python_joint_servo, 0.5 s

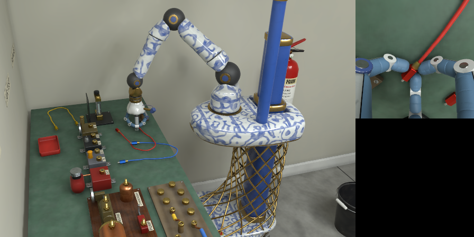R joints 32 43 20 114 -30 29 -16, 464 -109 819, -1 0 -100, 90 44 0, 14, tips 0 -18 132, 11 7 131, -11 8 131. Torso joints 558. Base. Camera 641 1475 1750, -21 -85 -48, -97 22 2
arm.servo_j([0.553, 0.753, 0.352, 1.983, -0.517, 0.500, -0.278])
arm.gripper.move(0.014)
arm.move_thumb(0.000, -0.018, 0.132)
arm.move_index(0.011, 0.007, 0.131)
arm.move_middle(-0.011, 0.008, 0.131)
torso.move(0.558)
base.move(0.000, 0.000, 0.000)

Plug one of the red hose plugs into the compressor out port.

arm.servo_j([0.568, 0.726, 0.370, 1.987, -0.502, 0.525, -0.292])
arm.gripper.move(0.000)
arm.move_thumb(0.000, -0.013, 0.130)
arm.move_index(0.010, 0.003, 0.130)
arm.move_middle(-0.009, 0.003, 0.129)
